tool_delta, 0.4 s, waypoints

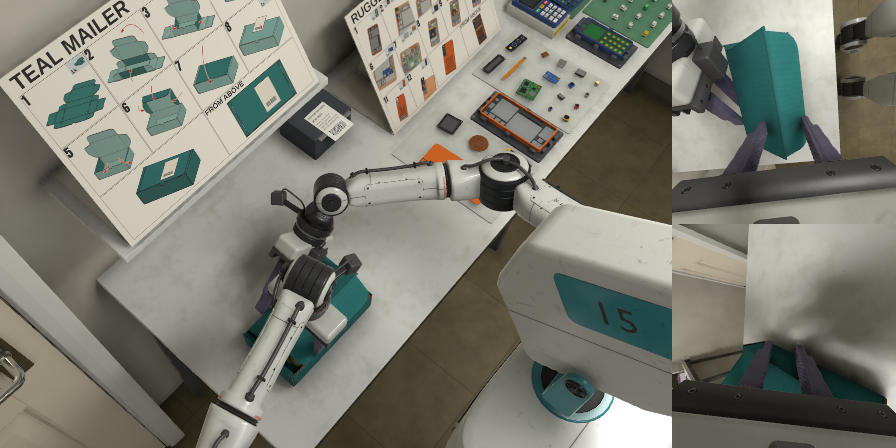R -126 1244 500, -45 74 -50, 50 67 55, 40. L -54 1157 411, -6 100 6, 74 9 -67, 60. Base. Camera 2100, 0 88 48, 100 0 0

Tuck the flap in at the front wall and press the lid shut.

R500500500500500500500 L500486522502500500499 B500500500
